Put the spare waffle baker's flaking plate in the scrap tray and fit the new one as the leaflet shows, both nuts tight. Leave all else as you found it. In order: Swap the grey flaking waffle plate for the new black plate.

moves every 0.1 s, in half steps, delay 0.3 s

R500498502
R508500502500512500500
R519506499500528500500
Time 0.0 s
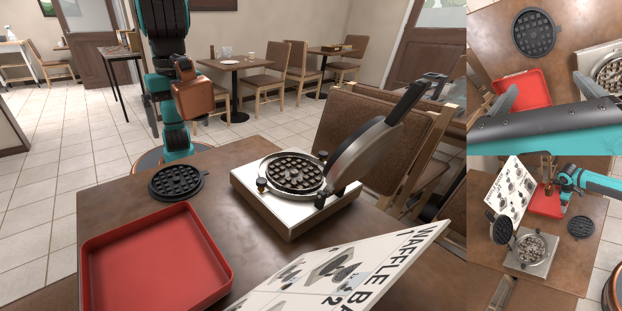C533 R467557367500600500588500548110

R534514494500556500500
R550522490500584500460
R563528489500606500460
R573532488500616500460
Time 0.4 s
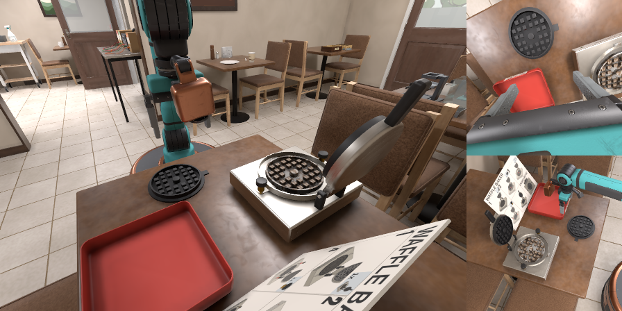C533 R470558366500600500594500534110

R575534488500622500472
R576534486498624500500
R576534486500624500500
R575532488500624500500
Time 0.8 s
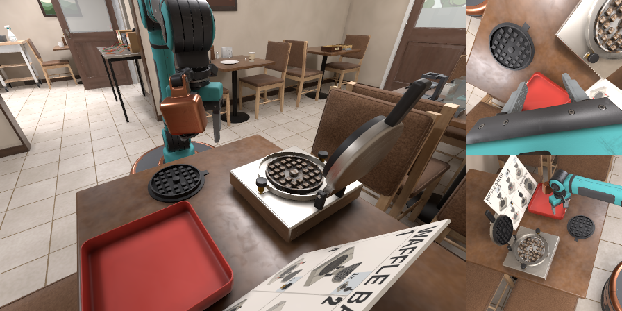C533 R481564364500600500595500469049

R574536486500624500500
R573536488500624500500
R571540487500624500500
R571542489500624500500
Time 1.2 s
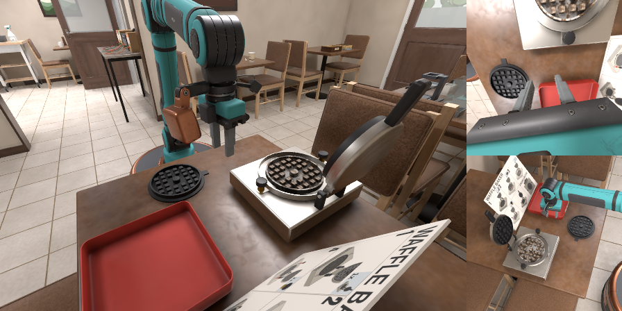C533 R495570361500600500548500412042

R567542488500622500500
R563542489500616500500
R552536490500600500500
R539528491500578500500
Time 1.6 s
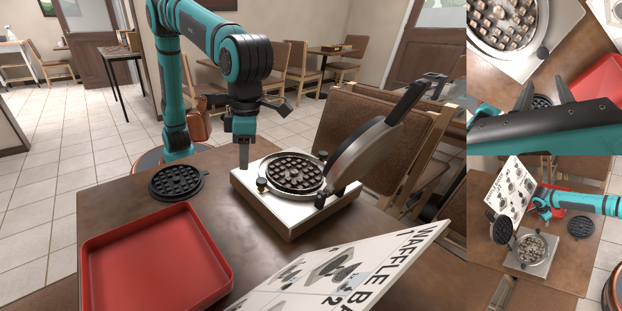C533 R507578358500600500475500403042

R526516496499550498500
hold
hold
hold
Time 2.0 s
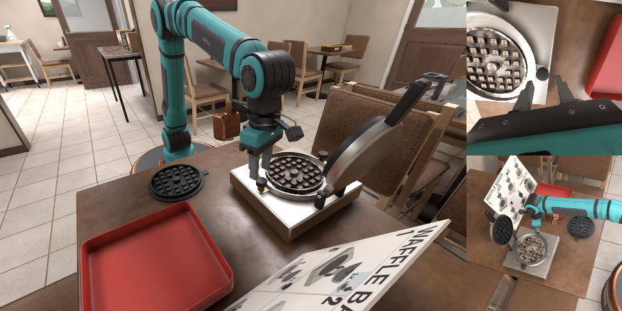C533 R515584357499600500430500428042

R498498500500500500500
hold
hold
R500508502
R498522501
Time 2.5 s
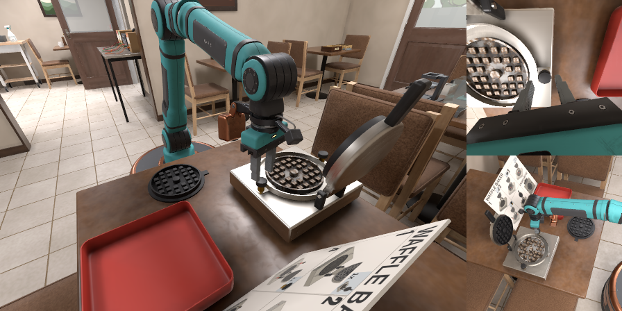C533 R515584356500600500428500431042

R498536500
R498538500
R500528502
R500514502
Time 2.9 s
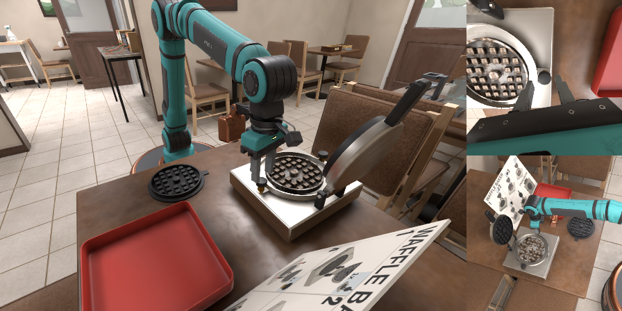C533 R515587356500600500428500431042

hold
R500498502500500500478
hold
hold
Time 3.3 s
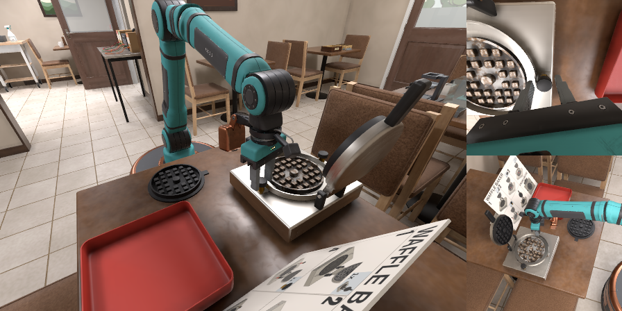C533 R515592356500600500428500431042

hold
hold
R498498501500472500500
R498498501500430500500
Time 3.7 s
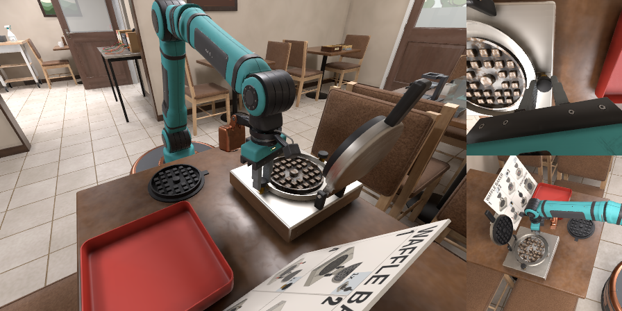C533 R515592356500600500428500431028

R498498501500392500500
R498498501500374500500
R500498502500370500500
R498498501500368500500
R498496500500368500500
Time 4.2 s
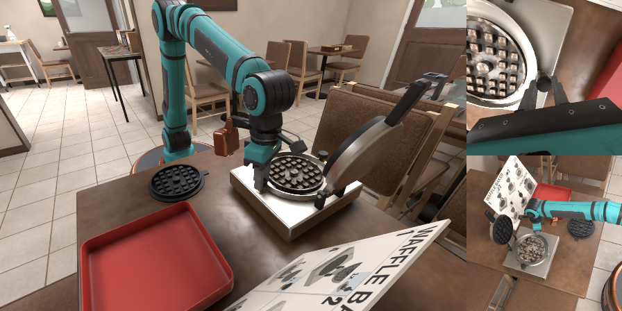C533 R515592356500600500473500404028

R498496500500368500500
R498496500500368500500
R498498500500368500500
R498498500500368500500
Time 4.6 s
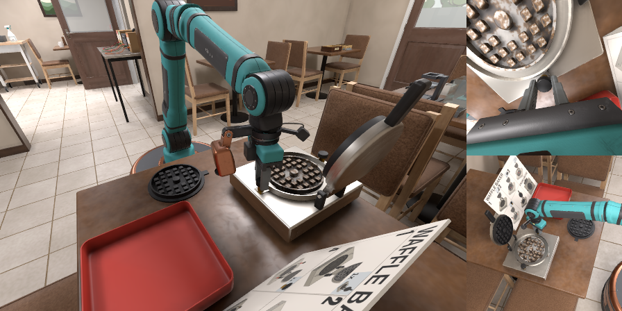C533 R515592356500600500542500409028

R498496500498368500500
R500498500498368500500
R500498500498370500500
R500498500498424500500
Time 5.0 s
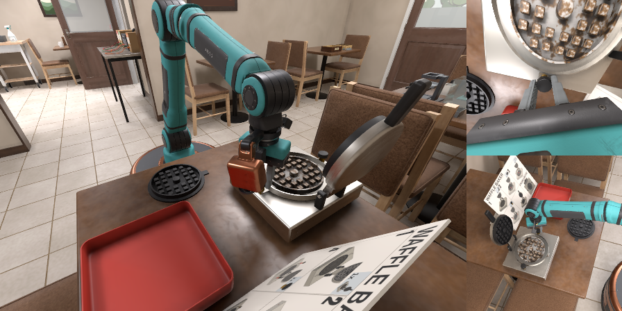C533 R515592357500600501594500467028

R500498498498510500510
R500498498500584500509
R500498500500622500500
R498496501500632500500
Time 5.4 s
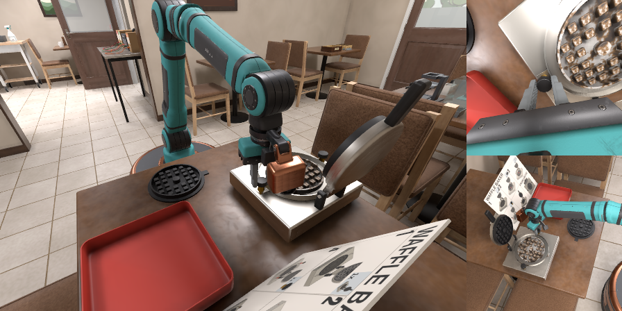C533 R515591357500600500596500528028

R498496501498632500500
R500496502500632500500
R500498502500632500500
R500498502500632500500
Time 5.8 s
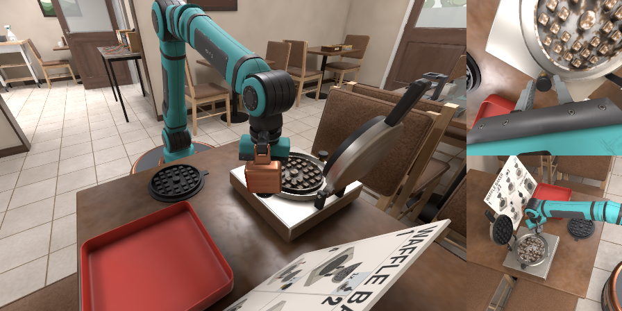C533 R515592356500600500592500460037

R500498502500632502500
R500496502500632500500
R500496502502632500500
R498496500500630500500
